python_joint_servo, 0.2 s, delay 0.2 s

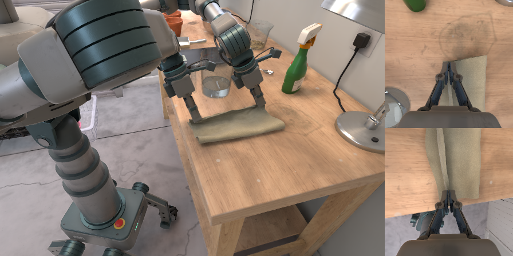R joints 122 -3 -108 107 -91 77 -98, 410 89 919, 39 -10 -92, 40 -88 26, 2. L joints 113 39 -110 104 -108 72 -87, 599 194 922, 46 11 -88, 39 -92 9, 2. Torso joints 276. Base. Camera 497 -423 1344, -14 73 -67, 98 18 -1
right.servo_j([2.126, -0.055, -1.881, 1.872, -1.582, 1.348, -1.711])
right.gripper.move(0.002)
left.servo_j([1.977, 0.682, -1.927, 1.808, -1.882, 1.256, -1.515])
left.gripper.move(0.002)
torso.move(0.276)
base.move(0.000, 0.000, 0.000)

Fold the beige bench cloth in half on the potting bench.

right.servo_j([2.104, -0.057, -1.905, 1.881, -1.609, 1.333, -1.694])
right.gripper.move(0.005)
left.servo_j([1.957, 0.700, -1.940, 1.830, -1.917, 1.241, -1.496])
left.gripper.move(0.005)
